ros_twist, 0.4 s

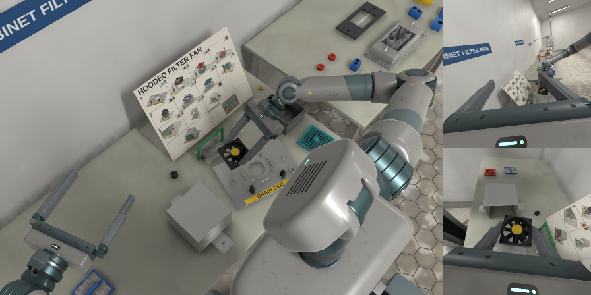R 462 -262 160, 16 70 -70, 97 -23 -1, 79. L 478 153 479, 37 -93 -7, -93 -36 -9, 128. Camera 16 247 1273, 37 -37 -85, -72 -70 -1

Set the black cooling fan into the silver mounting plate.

right_twist: {linear: {x: -0.062, y: -0.113, z: -0.152}, angular: {x: -0.01, y: -0.02, z: -0.09}}
right_gripper: {position: 0.069}
left_twist: {linear: {x: 0.000, y: -0.001, z: 0.000}, angular: {x: 0.00, y: 0.00, z: 0.00}}
left_gripper: {position: 0.128}
